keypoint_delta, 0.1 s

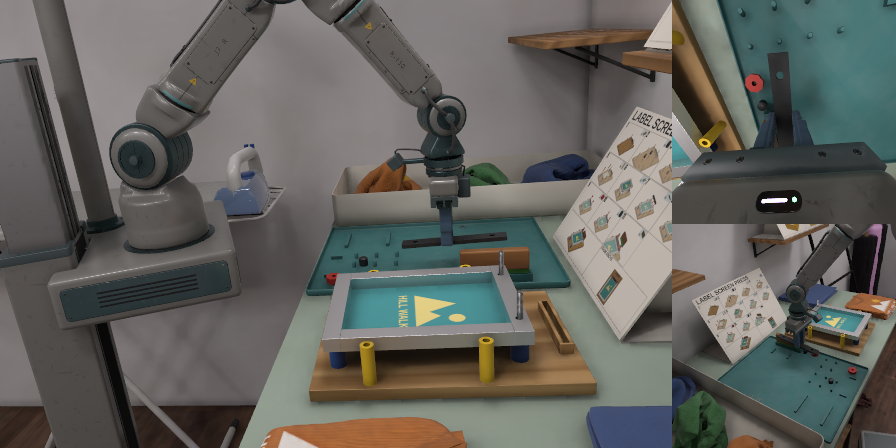R 168 374 987, 0 100 0, 20 0 98, 23. Base. Camera 1256, -3 32 95, 99 10 0

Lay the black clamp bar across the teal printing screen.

R506455472498499523496499477 B500500500
